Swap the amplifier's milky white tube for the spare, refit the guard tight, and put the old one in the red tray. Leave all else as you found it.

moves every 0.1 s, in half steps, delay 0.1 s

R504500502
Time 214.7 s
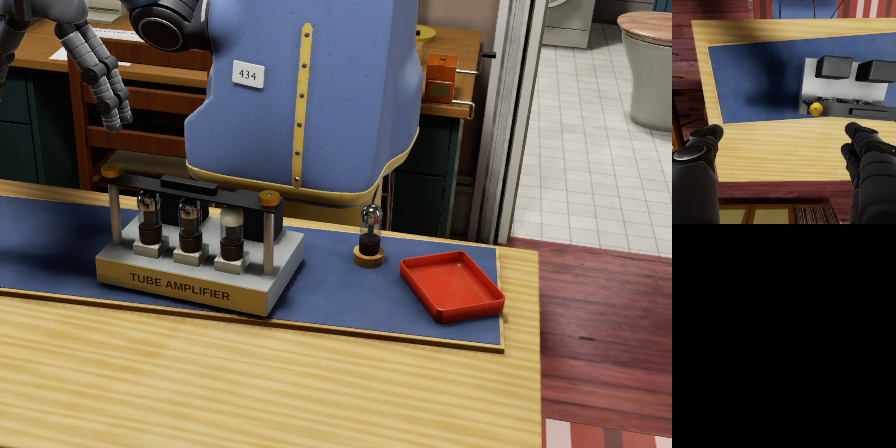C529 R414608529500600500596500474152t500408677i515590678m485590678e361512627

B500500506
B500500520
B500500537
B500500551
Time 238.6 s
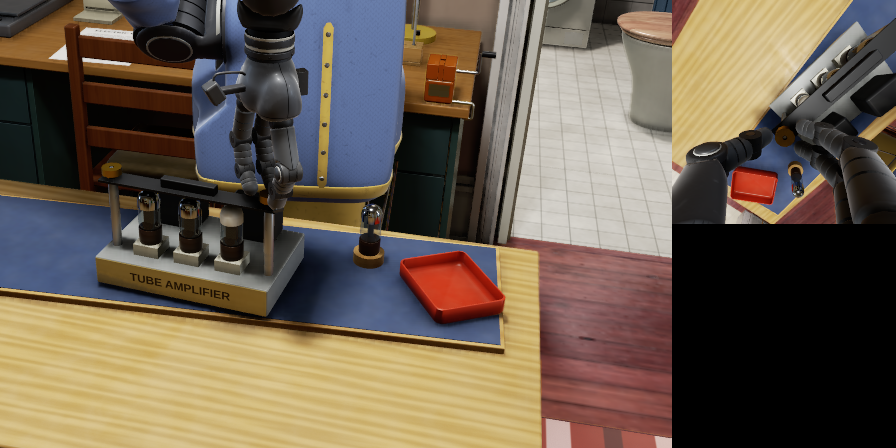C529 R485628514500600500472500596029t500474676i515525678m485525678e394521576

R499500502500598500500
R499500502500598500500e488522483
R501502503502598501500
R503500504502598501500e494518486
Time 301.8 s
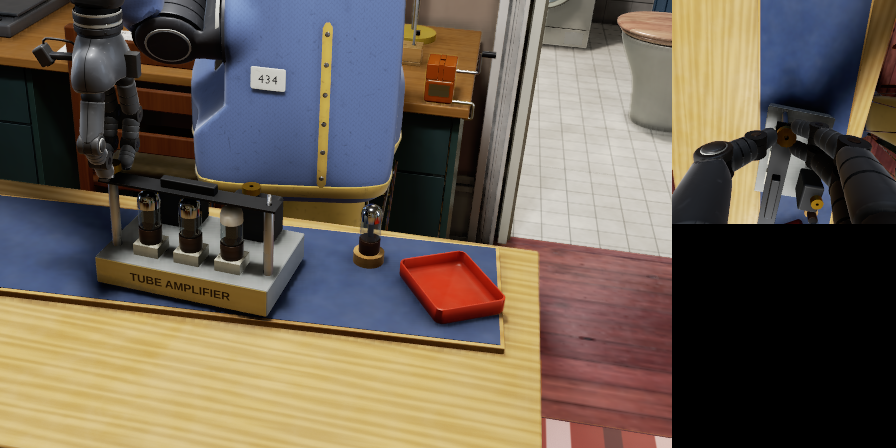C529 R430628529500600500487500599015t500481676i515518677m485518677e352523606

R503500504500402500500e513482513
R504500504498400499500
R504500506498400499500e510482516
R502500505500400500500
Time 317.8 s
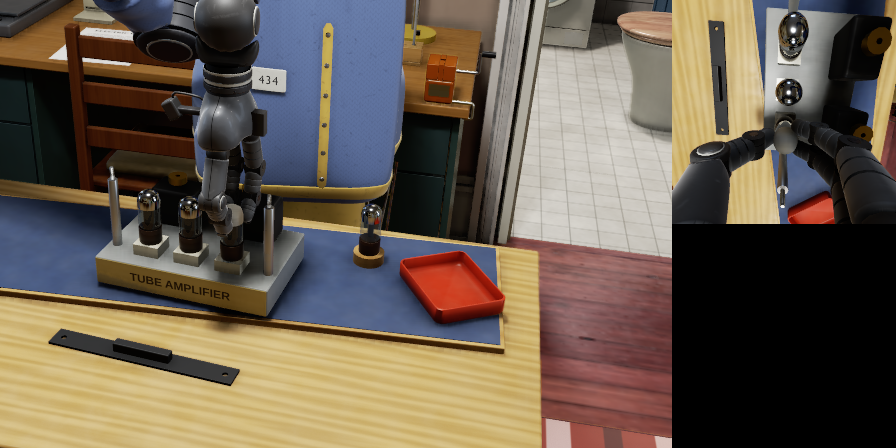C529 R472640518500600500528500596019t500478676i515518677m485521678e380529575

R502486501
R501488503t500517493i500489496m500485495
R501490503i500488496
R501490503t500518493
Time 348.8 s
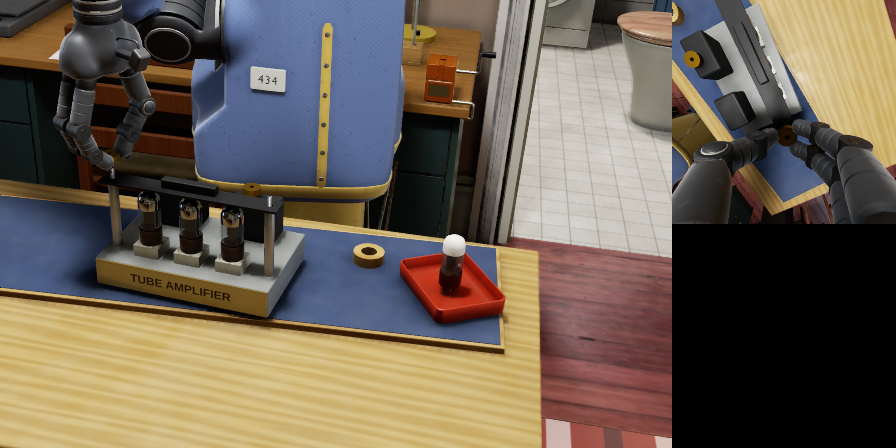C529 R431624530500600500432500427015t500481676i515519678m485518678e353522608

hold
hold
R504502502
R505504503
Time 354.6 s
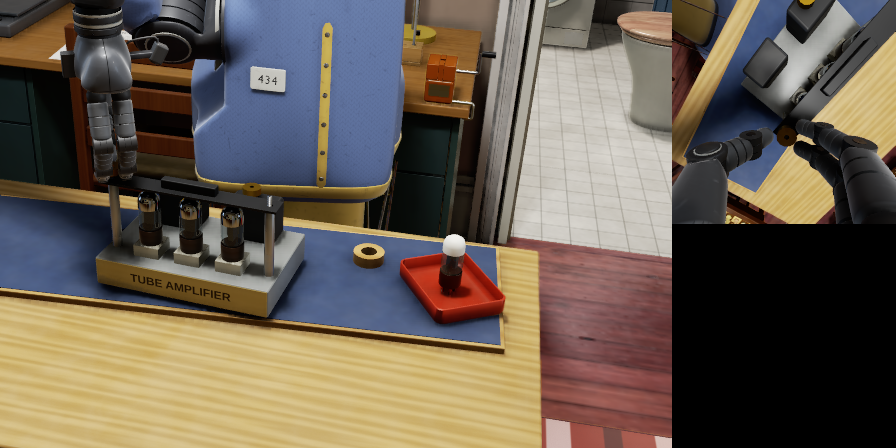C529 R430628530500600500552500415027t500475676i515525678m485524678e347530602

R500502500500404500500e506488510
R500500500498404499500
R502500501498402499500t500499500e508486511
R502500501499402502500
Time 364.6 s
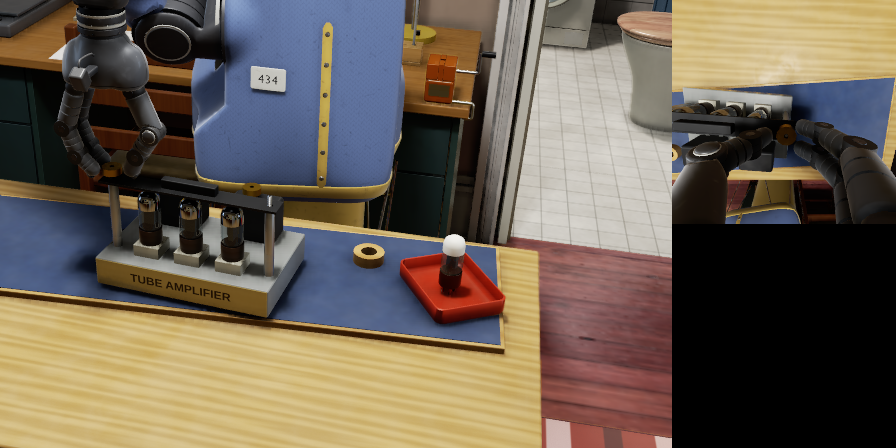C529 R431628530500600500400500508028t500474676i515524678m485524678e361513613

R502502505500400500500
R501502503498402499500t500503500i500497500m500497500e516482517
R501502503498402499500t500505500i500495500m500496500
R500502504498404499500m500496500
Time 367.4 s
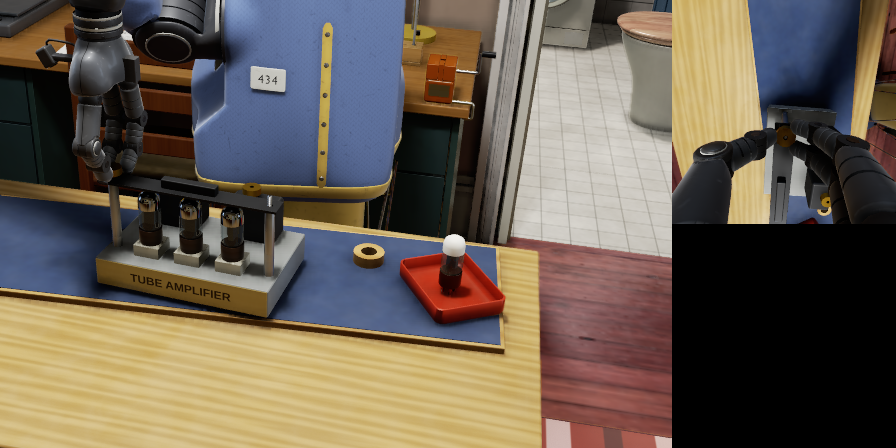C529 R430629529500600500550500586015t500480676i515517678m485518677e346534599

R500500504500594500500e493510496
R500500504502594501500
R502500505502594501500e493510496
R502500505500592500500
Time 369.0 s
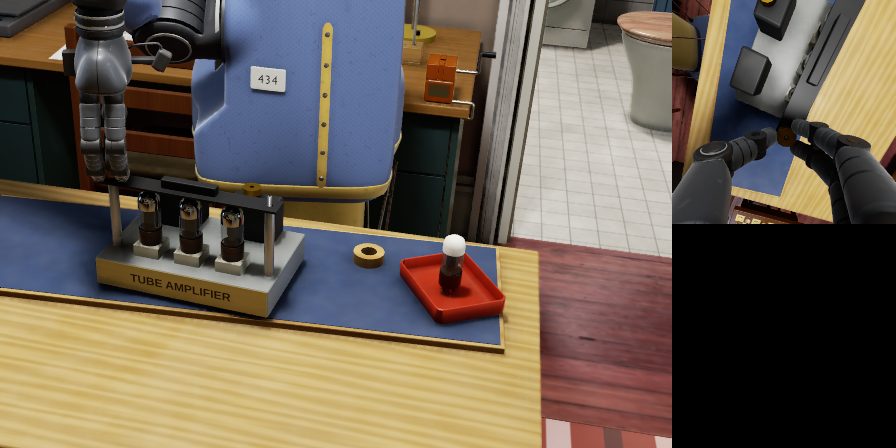C529 R431629530500600500496500400018t500479677i515519679m485520678e345534599

R501500503500502500500t500495500i500506500m500504500
Ri500506500
hold
Ri500501500
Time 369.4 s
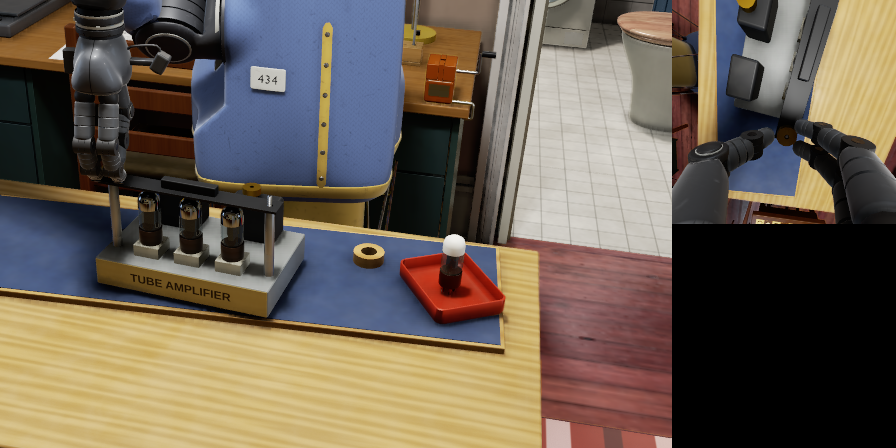C529 R431629531500600500492500400027t500475676i515525678m485524678e345534599

R502500501500478500500t500499500
R502498501500442500500e503492508
R499498502500416500500
R499498502500406500500e503488513
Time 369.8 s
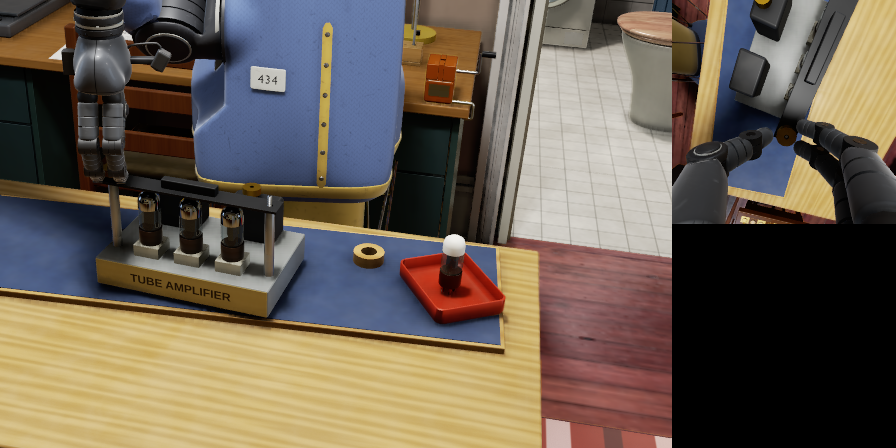C529 R431628530500600500520500402028t500474676i515525678m485524678e346533600

R500500500500404500500
R502500501498406499500e505486512
R502500501498406499500
R502500501498404499500e505488512
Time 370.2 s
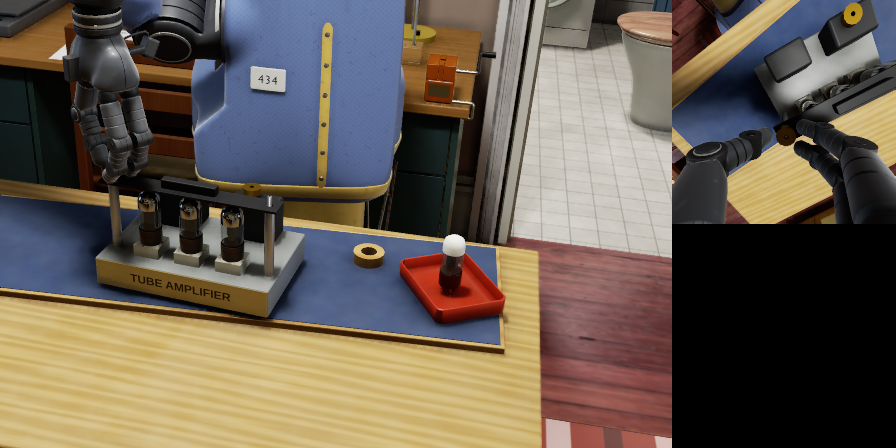C529 R430628530501600500584500446028t500474676i515525678m485524678e347530602

R500502500499404502500
R502500501499406502500e509486509
R504500500500406500500
R502500501500406500500e508486511
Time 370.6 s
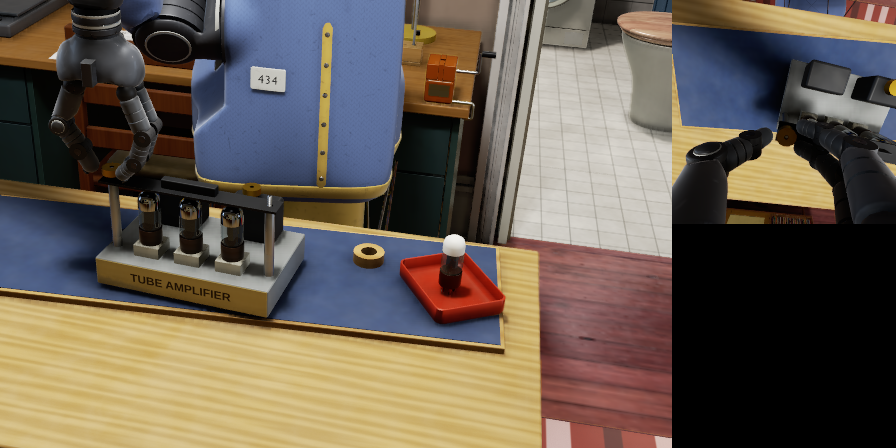C529 R430628530500600500600500505028t500474676i515525678m485524678e349528603

R500500500498406499500
R504500500498404499500e507484513
R504500500498402499500
R504500500499402502500e513482511
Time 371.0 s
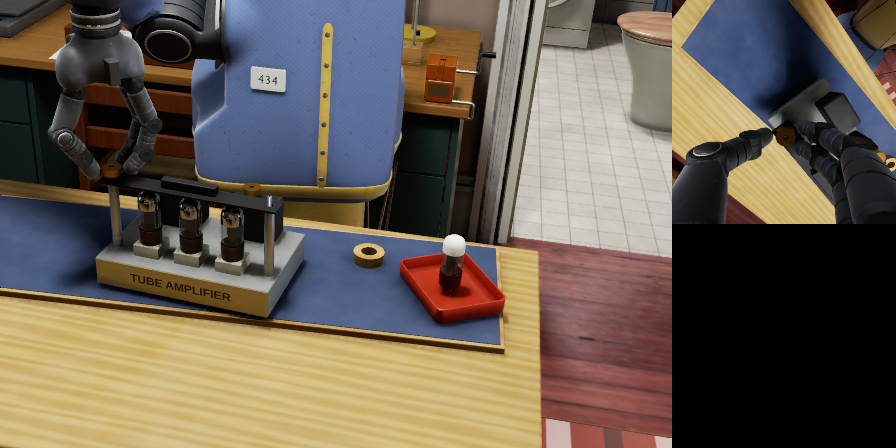C529 R430628529501600500572499570028t500474676i515525678m485524678e351525605

R504500502499402502500
R505500503498402499500e512484513
R504502502498402499500
R503500504498402499500e513484513
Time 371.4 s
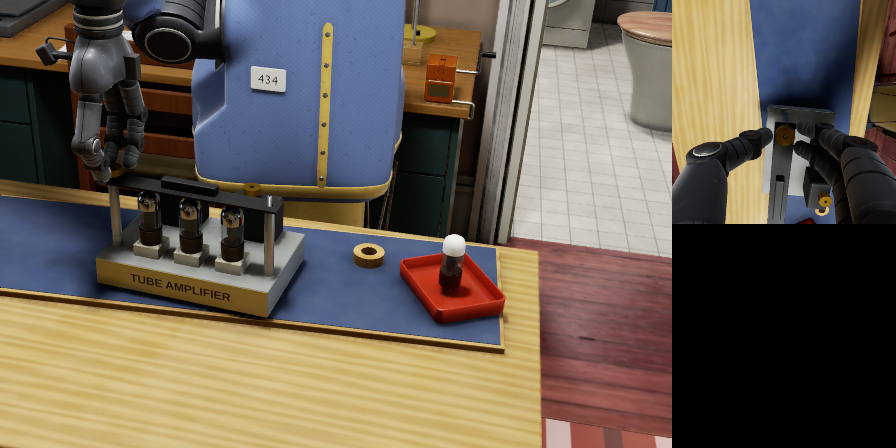C529 R431628529500600500497500600028t500474676i515525678m485524678e354521607

R504500504500400500500
R505500503500400500500e513482513
R504500502498402499500
R503500504498402499500e513482515
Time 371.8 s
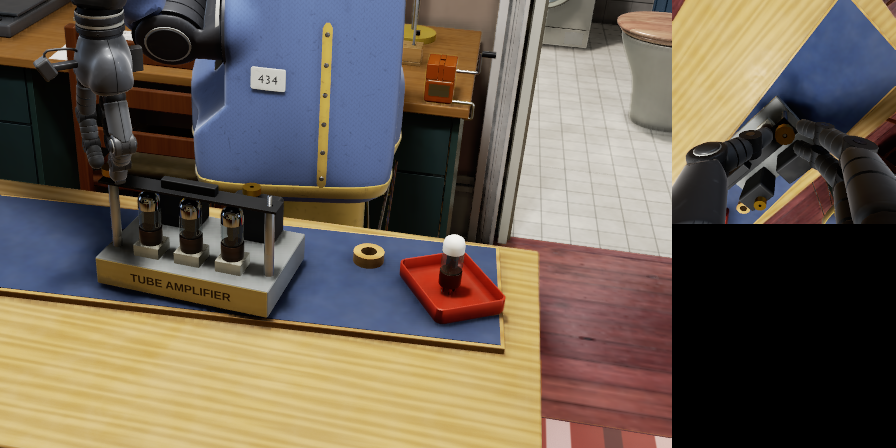C529 R431628529500600501437500578028t500474676i515525678m485524678e357518610

R503502504498400499500
R504500504498400499500
R503500504497402501500e516482517
R503500504499402502500
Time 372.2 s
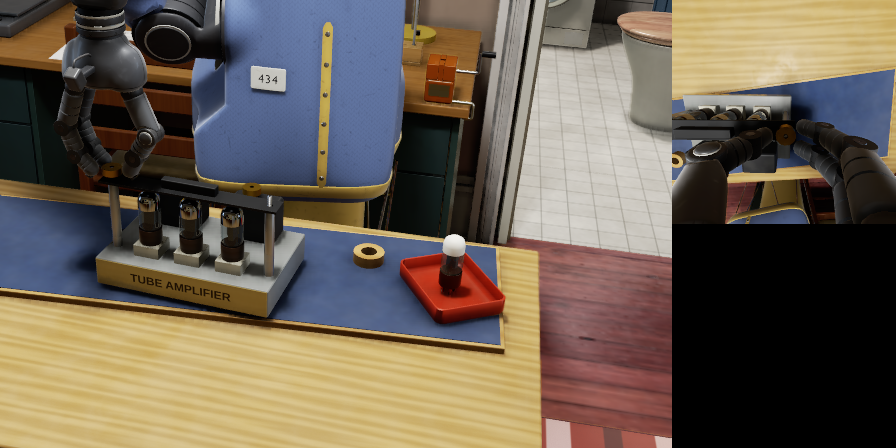C529 R431628530500600500401500515028t500474676i515525678m485524678e360514613

R502500505500400500500e519480516
R502502505500400500500
R500504504498402499500t500504500i500495500m500495500e514484516
R501504503498402499500
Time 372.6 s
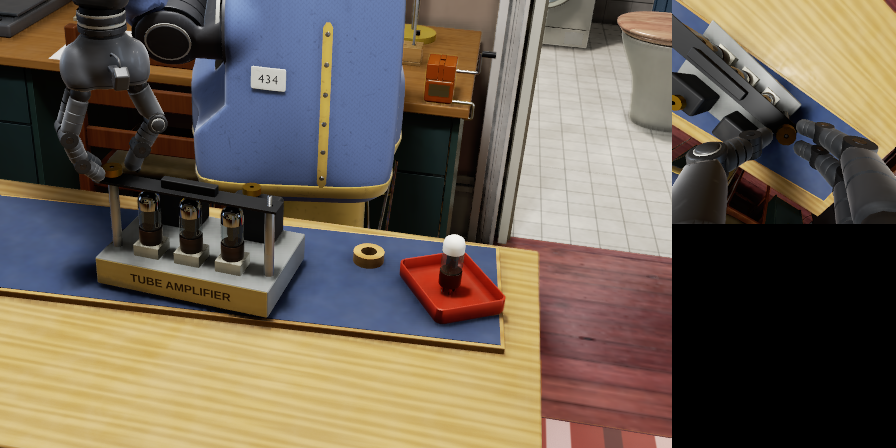C529 R431629530500600500422500437027t500474676i515524678m485524678e364510615

R501502503500418500500t500504500i500495500m500495500
R501502503500458500500t500504500i500495500m500495500
Rt500504501i500499500m500501500
Rt500499500i500498499m500499499
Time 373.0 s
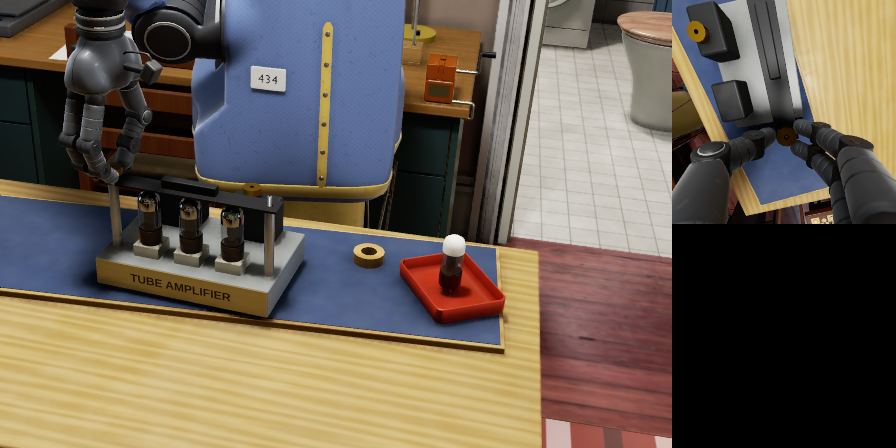C529 R431629530500600500451500413019t500479676i515521679m485519678e365509617

Rt500504498i500495498m500495498
R504502502500518500500t500510496i500490497m500490497e481518488
R506500501500558500500t500513495i500489496m500489496e440560459
R504500500500588500500t500513495i500488496m500488496e413596432
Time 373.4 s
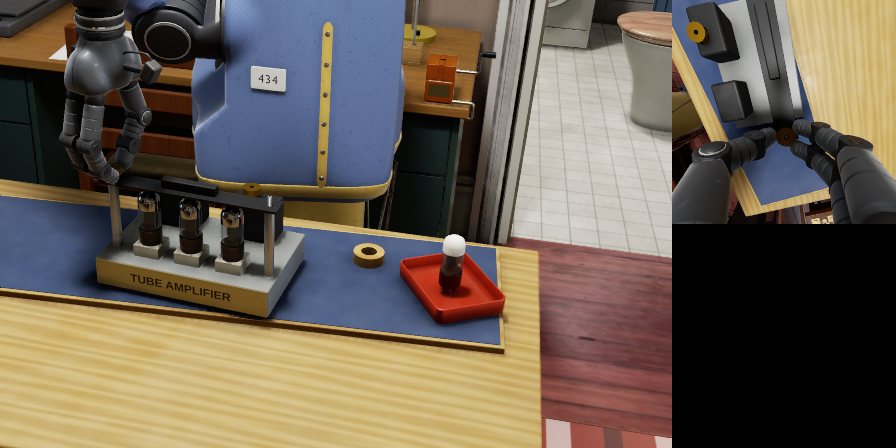C529 R431629530500600500435500424016t500481676i515520678m485519678e360514613

R503500499500596500500e428586438
R504500500502598501500
R504500500502600501500m500490497
R504500500502600501500e491516491
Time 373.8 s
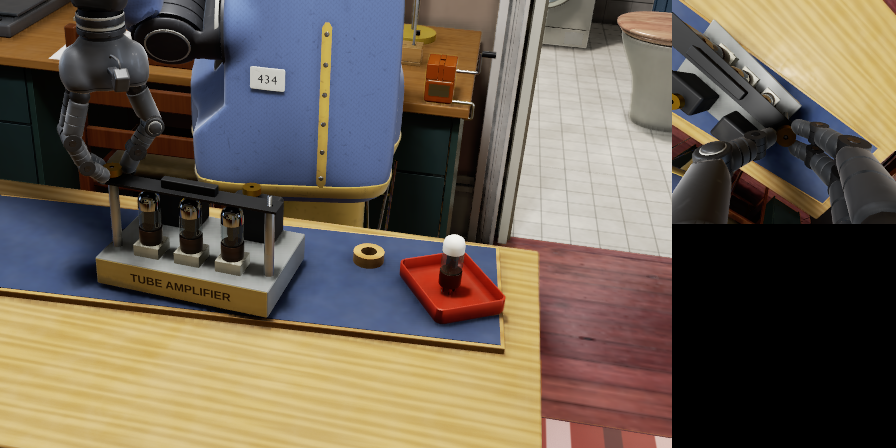C529 R431629530500600500403500476016t500480676i515519678m485517678e350527603

R502500501500596500500
R502500501500592500500e497502501
R502500501500594500500e501496503
R502500501502596501500
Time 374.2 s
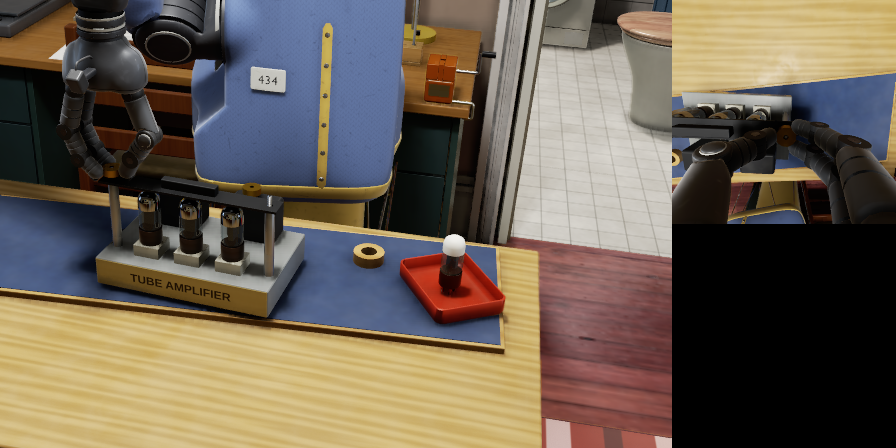C529 R431629529500600500411500546016t500480676i515519678m485517678e350528603

R499500502500598500500e492512494
R499500502500600500500
R499500502500598500500
R499500502502598501500e492512494
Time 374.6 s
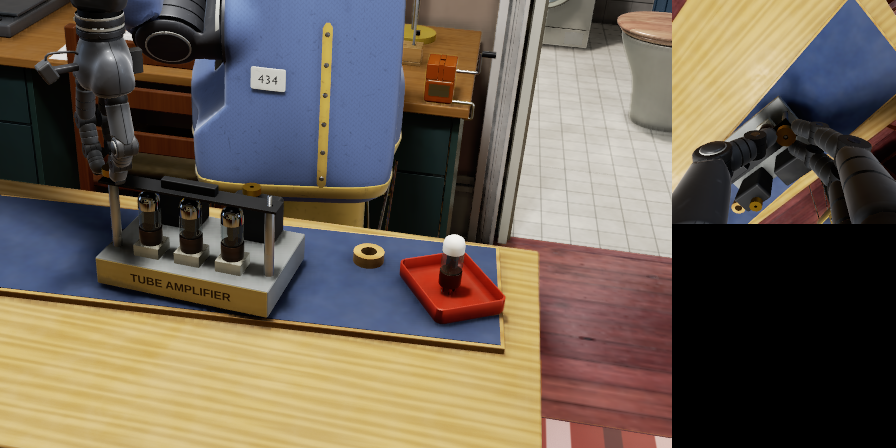C529 R431629529501600500465500594016t500480676i515519678m485517678e347531600

R499500502502598501500
R500500504502598501500e493508496
R498500504500596500500
R500500504499594502500
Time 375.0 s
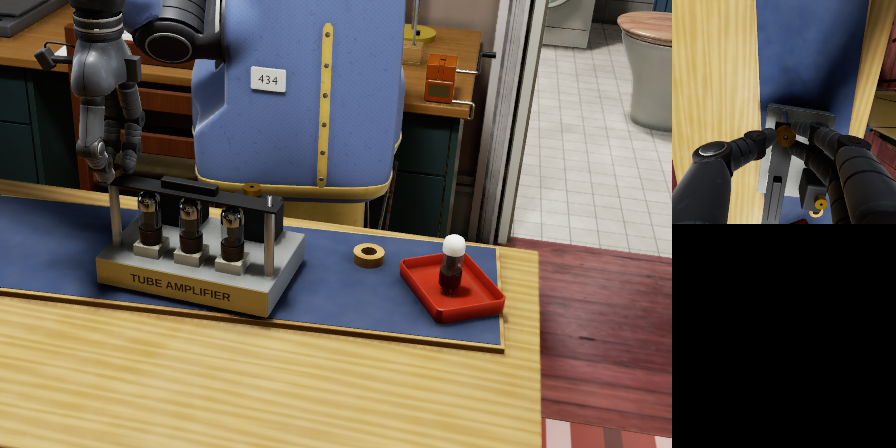C529 R431629529501600500544500590016t500480676i515518678m485517678e346533599

R500500504502594501500e496510496
R500500504502594501500
R499498506500596500500e494508499
R501500507500594500500
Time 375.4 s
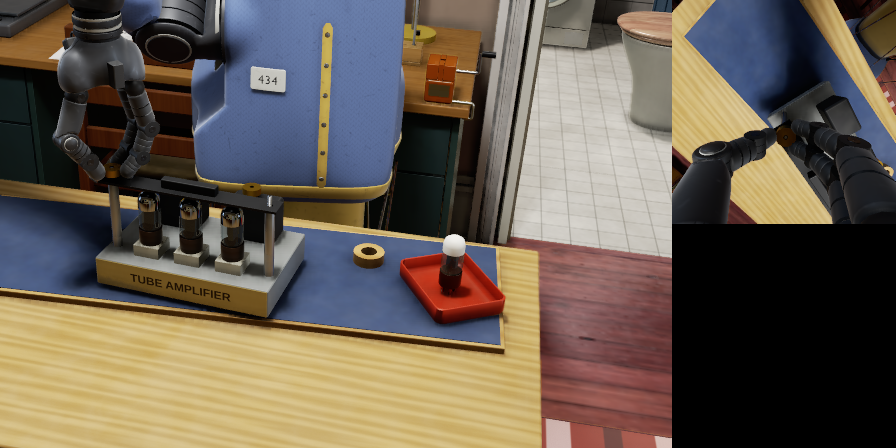C529 R430629529500600500592500539016t500480676i515518678m485517678e345536598

R501500507502592501500e504486511
R502500505502590501500e511478514
R504500506502592501500
R504500506500594500500e494508499
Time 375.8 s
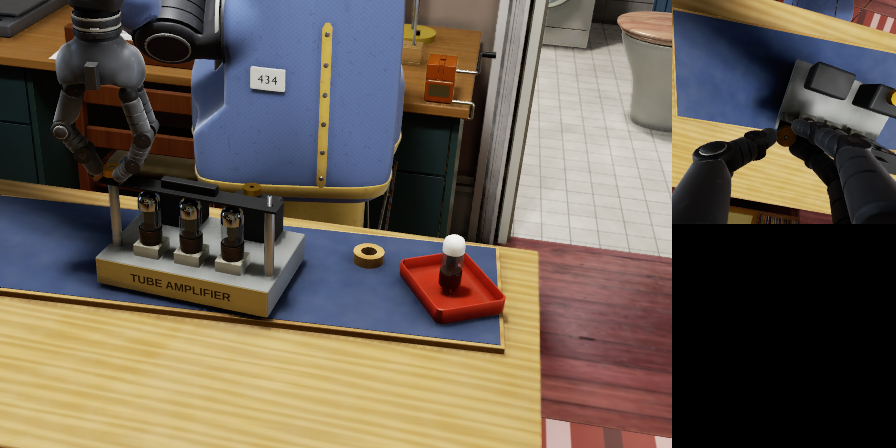C529 R430629530500600500598500481016t500480676i515518678m485518678e345534599

R504500506500594500500
R504498506500594500500e495508497
R504500506502592501500
R504500504502592501500t500511495i500492497m500491496e500498500
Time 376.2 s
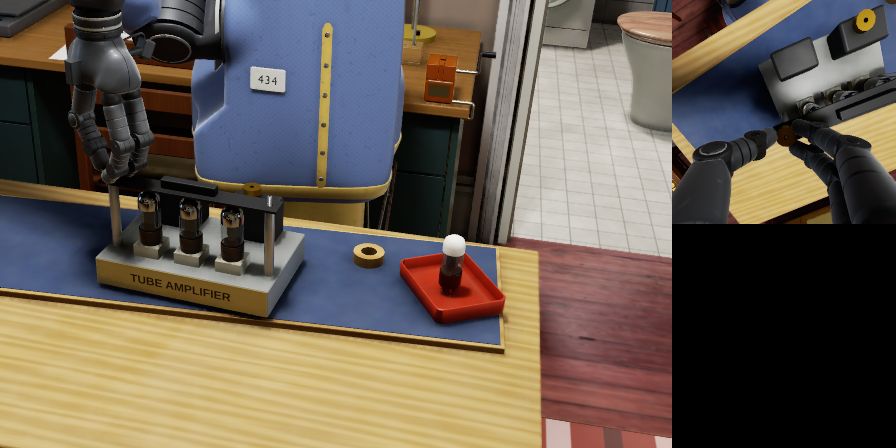C529 R430629530500600500555500417016t500480676i515519678m485518678e344536598

R504498504500592500500t500504499i500496499m500496499e502492505
R504496504500592500500t500499500i500501500m500501500
R505496503501570498500t500498500i500502500m500502500e497504501
R504498502500532500500t500497500i500502500m500502500
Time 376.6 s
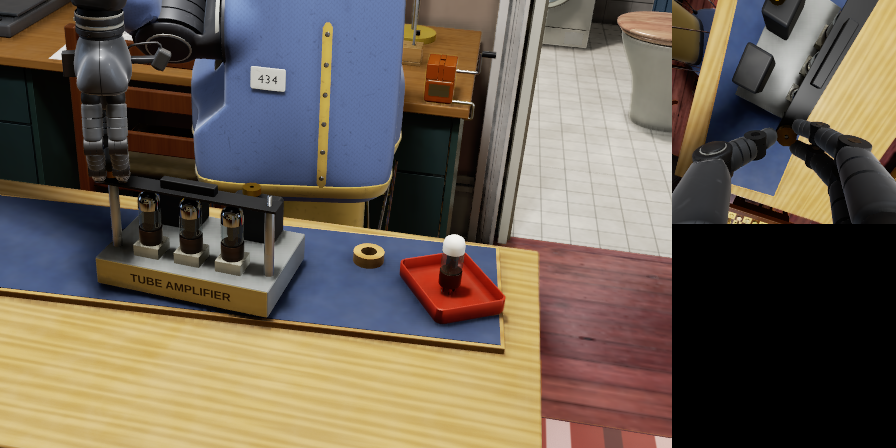C529 R431629530500600500496500400020t500478676i515521679m485520679e344536598

Rt500496500i500504500m500503500
R504500502500500500500m500503500
Rt500499500
Rm500503500
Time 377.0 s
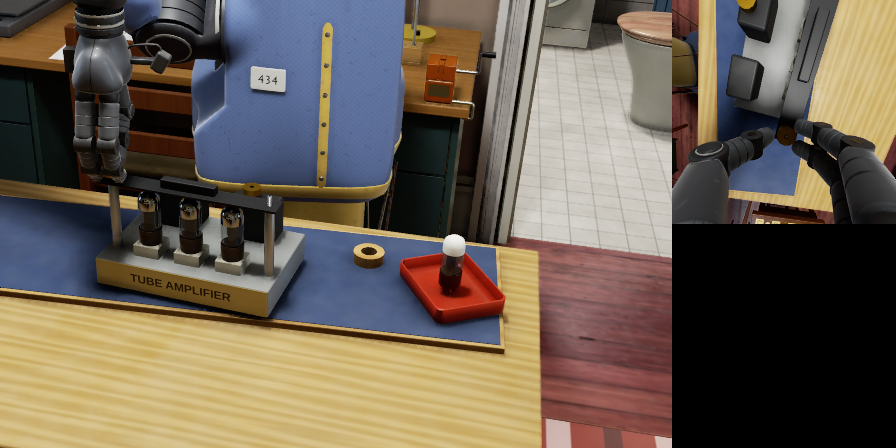C529 R431629530500600500492500400026t500475676i515524679m485523679e345536598

R501500503500476500500t500499500
R503498504500438500500
R503498504500412500500e504490509
R502500501500404500500
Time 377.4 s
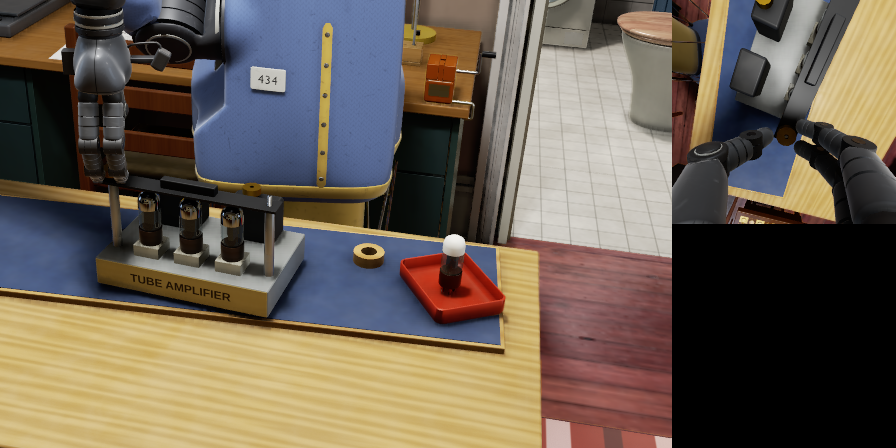C529 R431628530500600500522500403028t500474676i515525679m485525679e345535599

R500500500497406501500e504486511
R500500500498406499500
R501498503500406500500e504488511
R500502500500406500500
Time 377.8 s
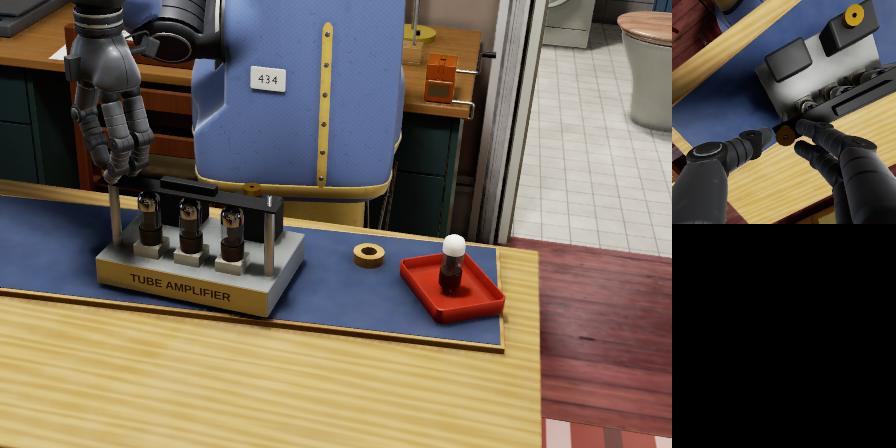C529 R430628530500600500585500448029t500474677i515525679m485525679e346533600

R503500499497404501500e505486512
R502500501498406499500
R502500501500406500500e508486511
R502500501500406500500
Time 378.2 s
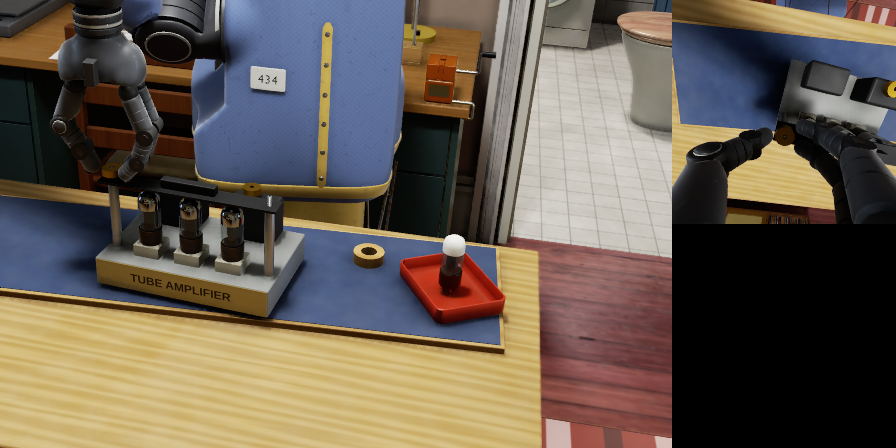C529 R430628530501600500599499516029t500474677i515525679m485525679e347530602

R504500500497406501500e509486509
R503500499497404501500
R504500502500402500500e511484510
R504500502500402500500
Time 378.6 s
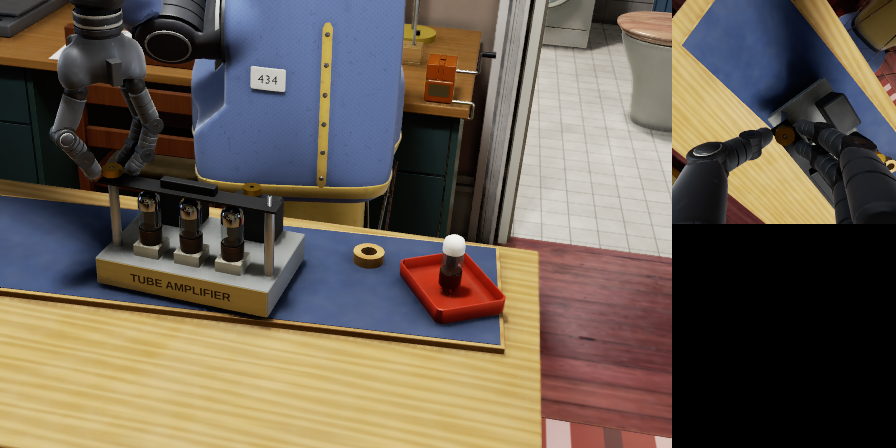C529 R430628529500600500571500571029t500474677i515525679m485525679e350527603

R504500500498402499500e510484512
R504500500498400499500
R504500502497400501500e512484513
R505502503497402501500
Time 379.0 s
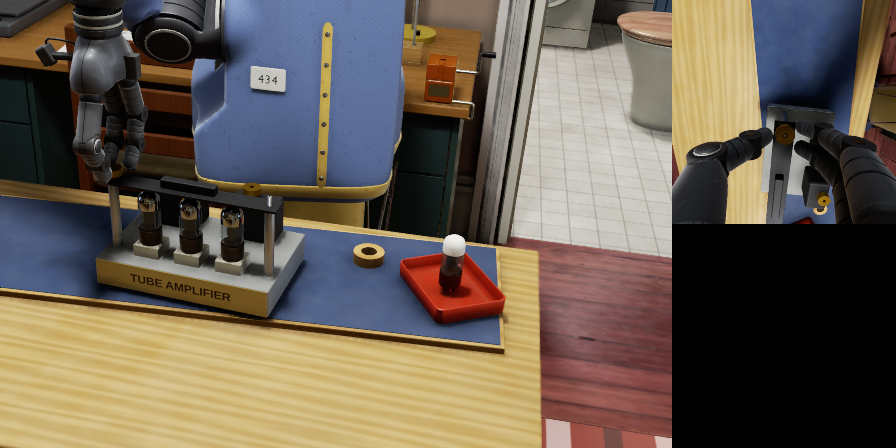C529 R431628529500600500504500600029t500474677i515525679m485525679e352524605

R504500504500402500500e512484513
R503500504500402500500
R503500504498400499500e511482514
R504500504498400499500
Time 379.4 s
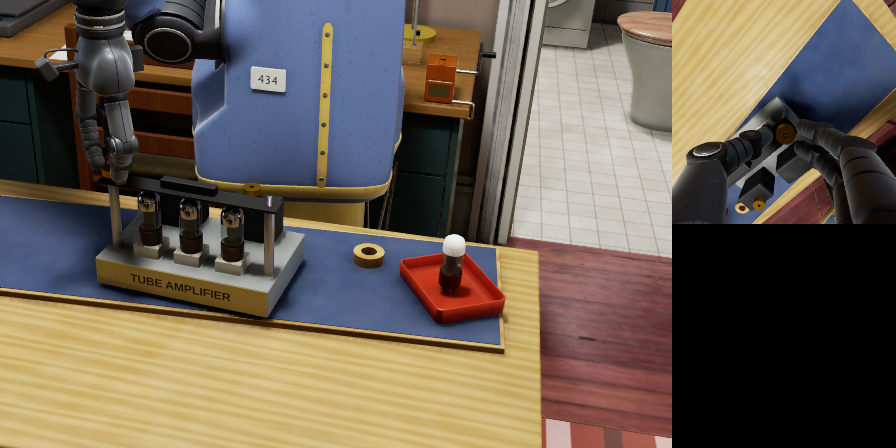C529 R431628529500600500436500577029t500474677i515525679m485525679e355520608

R504500504500400500500
R503502504500402500500e515484514
R503500504498402499500
R502498505498400499500
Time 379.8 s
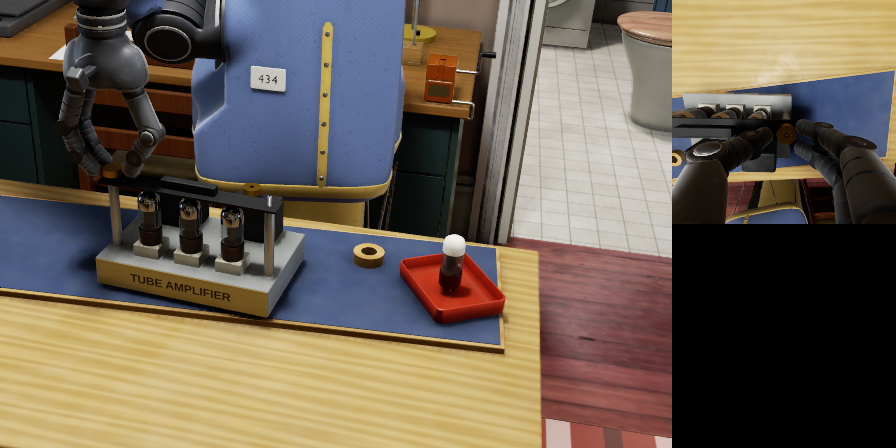C529 R432628530500600500401500513029t500474677i515525679m485525679e358517610

R502502505498400499500e515482514
R501504503500402500500t500501500i500498499m500498499
R503502504499402502500t500505500i500494499m500494499
R501504503498400499500i500494500e513484515
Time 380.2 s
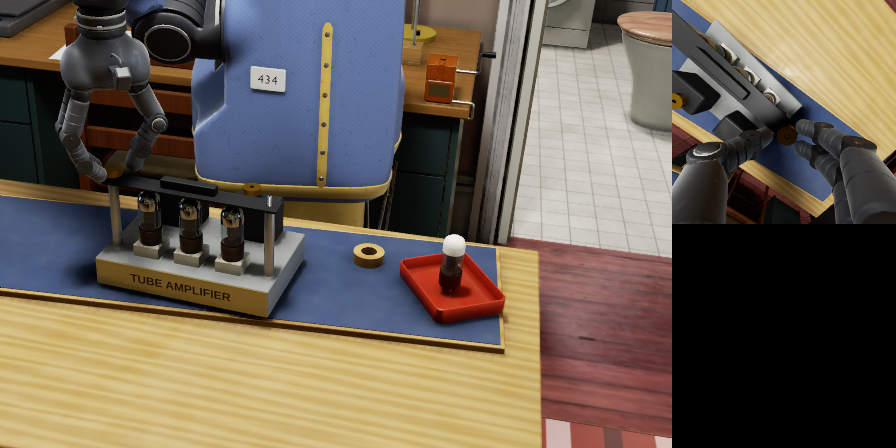C529 R431629530500600500424500435025t500475676i515523678m485523678e361513613

R501504503498422499500t500505500m500495500
R503500504500464500500t500505500i500501500m500502500
R503502504500492500500t500502499i500497499m500499499
Rt500507497i500493497m500494498
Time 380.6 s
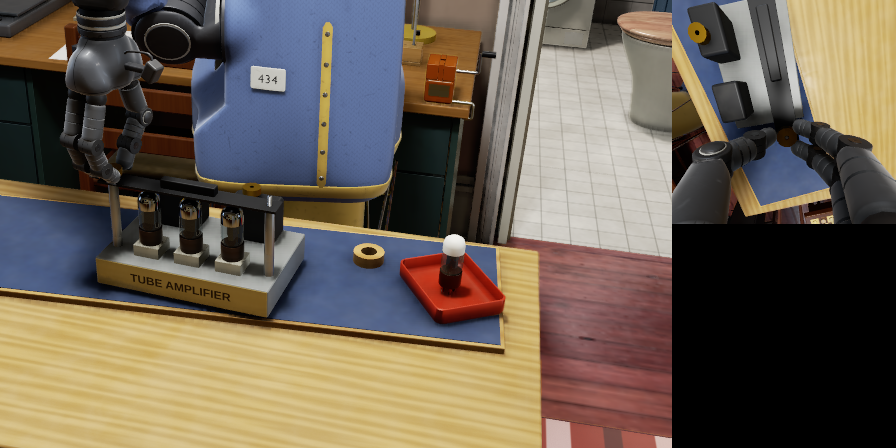C529 R431629530500600500451500413019t500480677i515521678m485521678e363511614

Rt500511495i500488496m500489497
R504500502500522500500t500512495i500488496m500489497e475524483
R504500500500562500500t500512495e437570451
R503500499500590500500m500489496e429586440
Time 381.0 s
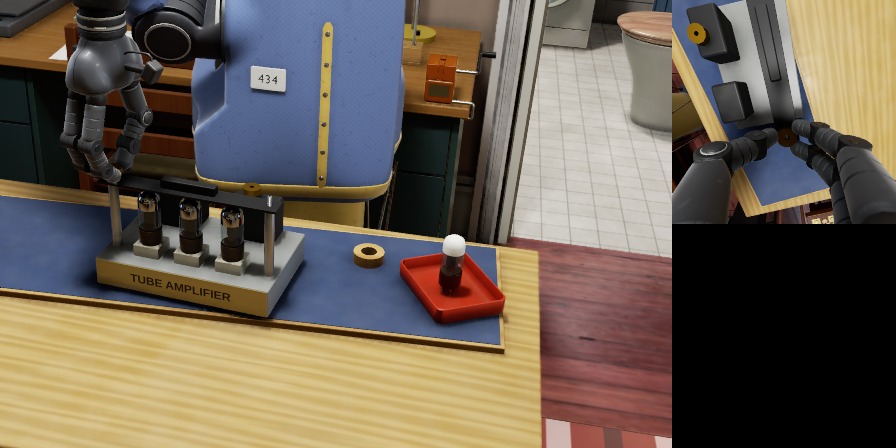C529 R431629530500600500441500420015t500482675i515519678m485520678e356518610

R503500499502600501500m500488496
R504498500502602501500m500490497
R504498502500600500500
R502500501500598500500e490514493
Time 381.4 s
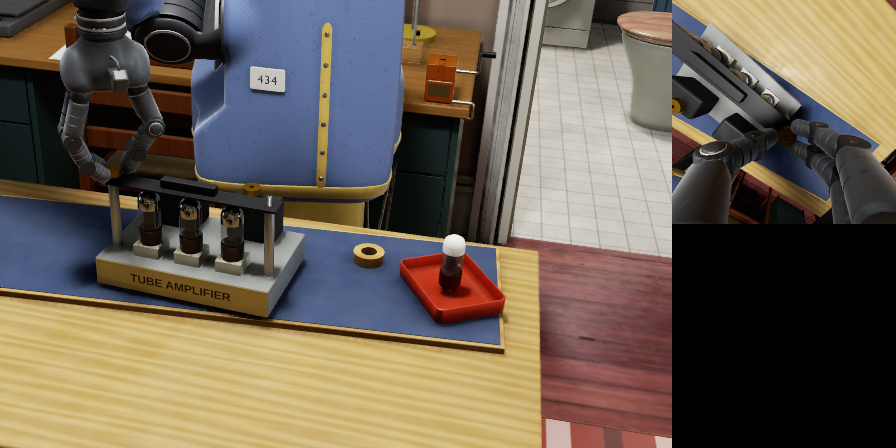C529 R432629530500600500402500480015t500481676i515518678m485519677e350527603

R502500501502594501500
R502500501502592501500e502498501
R501500503500594500500
R501498503500598500500e494506499
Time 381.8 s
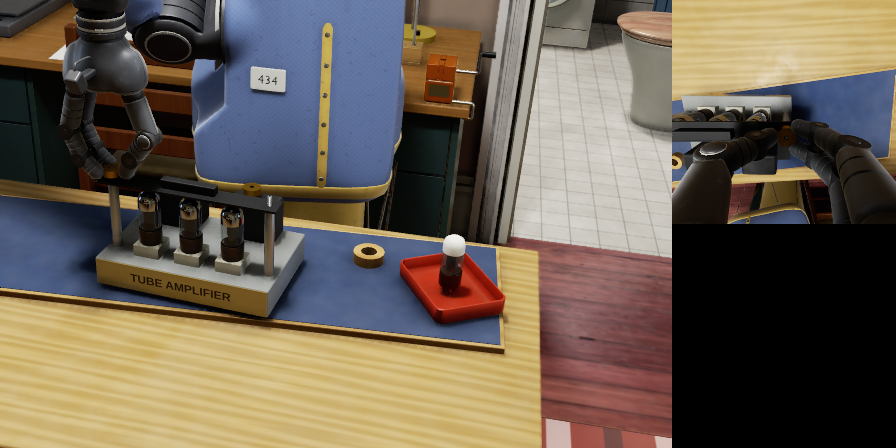C529 R431629529500600500413500549015t500481676i515518678m485518677e349528602

R501500503500598500500
R501500503500598500500e492510494
R501500503502600501500
R501498503502600501500
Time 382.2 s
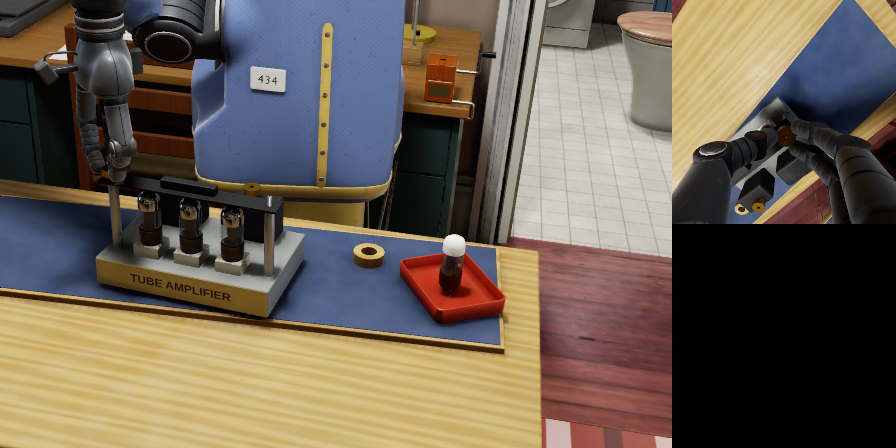C529 R431629529500600500468500595015t500481676i515518678m485518677e348531600

R501498503500598500500e493512496
R500500504500600500500
R502498505500600500500e493510496
R502500505502596501500
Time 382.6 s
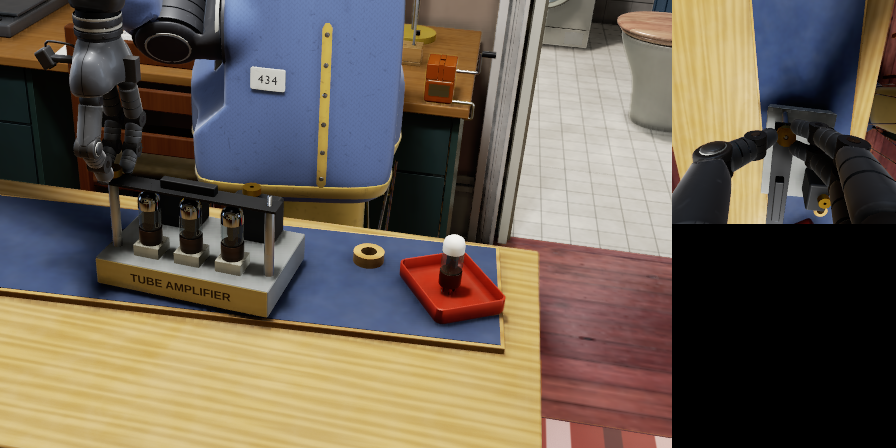C529 R430629529500600500541500591015t500480676i515517677m485517677e346533599

R502500505502594501500
R502498505500594500500e493510496
R502498505500594500500i500492497m500492497
R502500505502594501500e495508497
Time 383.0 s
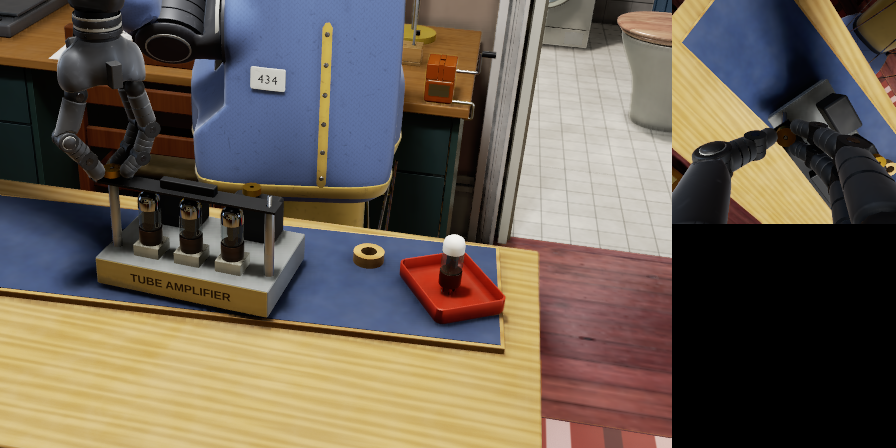C529 R430629529500600499590500543016t500480676i515517677m485518678e344536598

R503500504502590501500e506488510
R504500502500500500500t500514495i500493498m500489496e497500501
R502500501
hold
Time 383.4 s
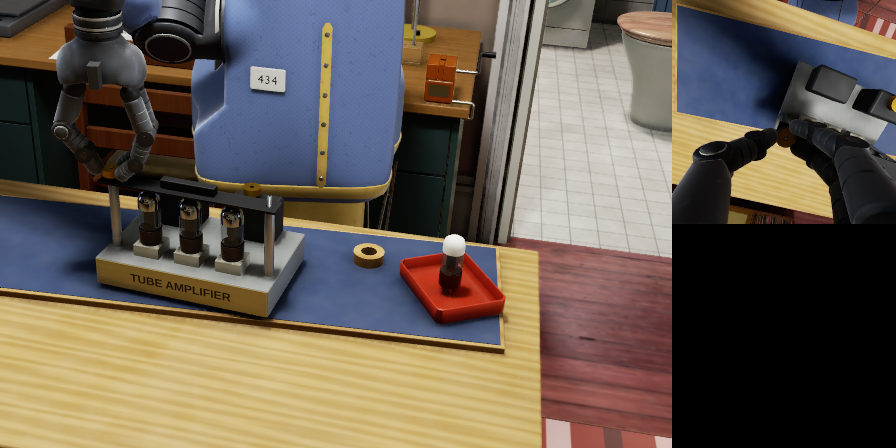C529 R430629530500600500599500517015t500480676i515516677m485519678e344536598

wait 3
Rt500512495
Rt500506498i500497499m500495498
Rt500499500i500501500m500501500
Rt500498500i500502500m500502500
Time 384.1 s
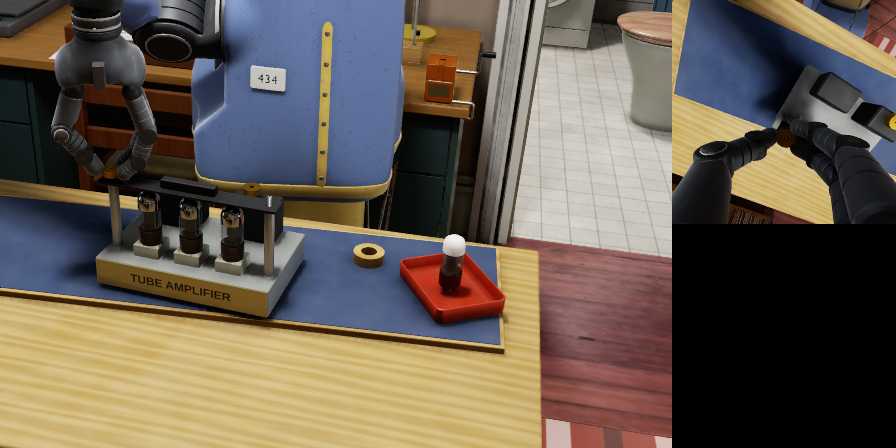C529 R430629530500600500598500519018t500479676i515518678m485521678e344536598

Rt500497500i500503500m500503500
Rt500497500i500504500m500504500
Rt500497500i500504500
Rt500499500i500503500m500502500
Ri500503500m500499500
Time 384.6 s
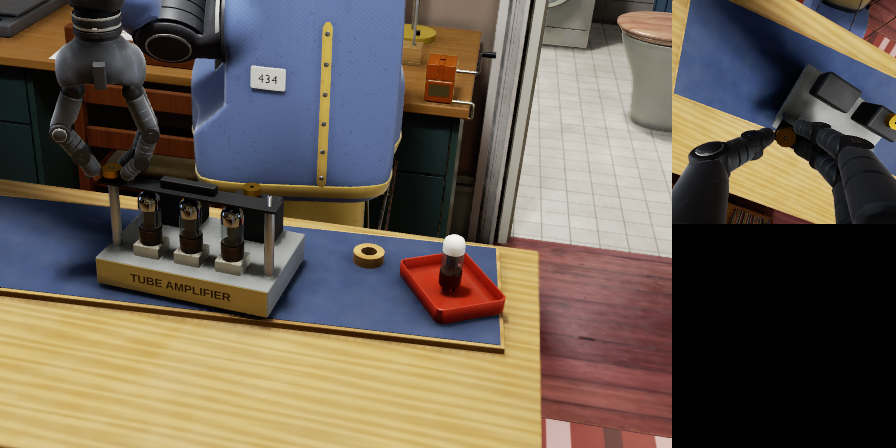C529 R430629530500600500598500519025t500476676i515522678m485524678e344536597

R503488504500498500500t500497500i500504500m500502500e507486513
R504468502500494500500i500504500e513470522
R517460506499474502500t500497500e520466519
R538466510499446502500e528468507
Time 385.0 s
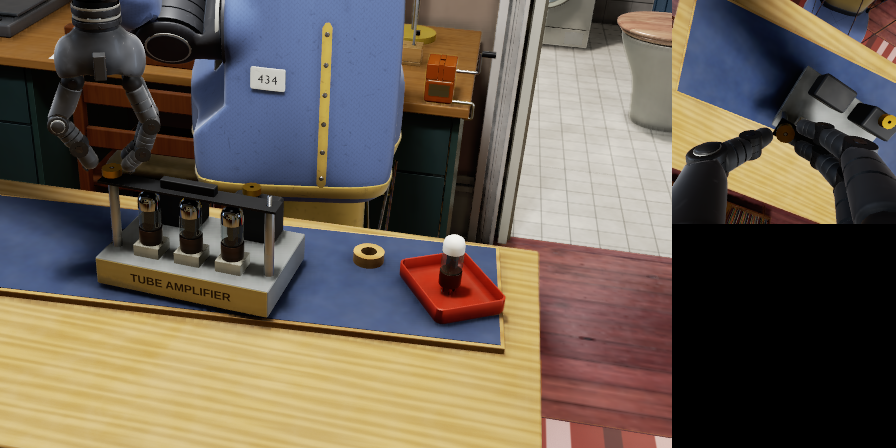C529 R432623530500600500595500533031t500473676i515526678m485526678e347531600

R552478512500428500500e534472499
R558486513500424500500e535474497
R559492516500424500500e534476495
R561496517500424500500t500499500e533478492
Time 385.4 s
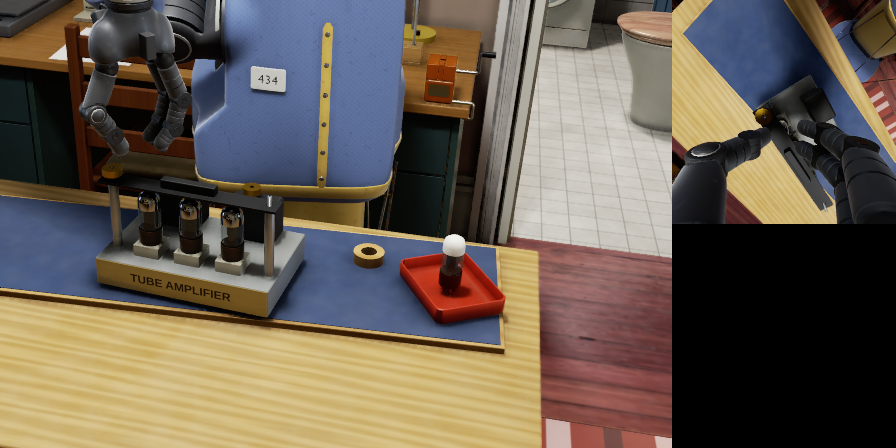C529 R443620533500600500568500574031t500473676i515526678m485526678e355525599

R562500515500424500500e533480492
R562504515501424498500e533482492
R560504514501424498500e533484492
R559506516498424499500e531484491
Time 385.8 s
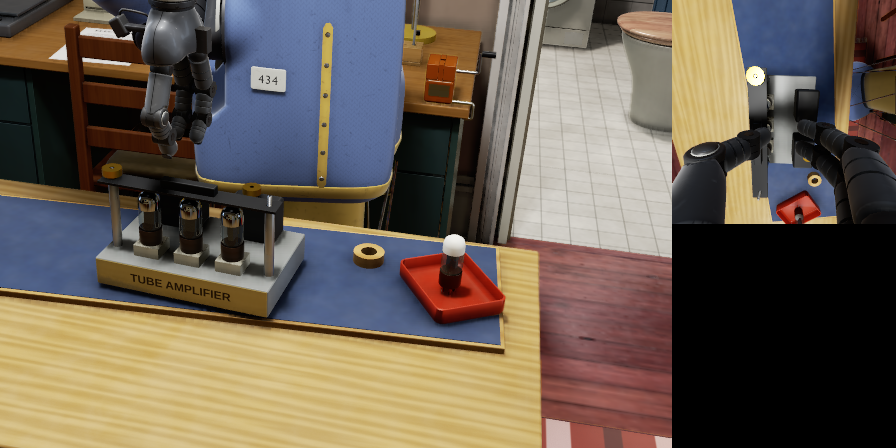C529 R456620535500600500517500599032t500472676i515526678m485526678e364521597

R559510516498424499500e534484490
R559512516501424498500e535486488
R557516515501424498500e535488488
R555522514498424499500e533490487
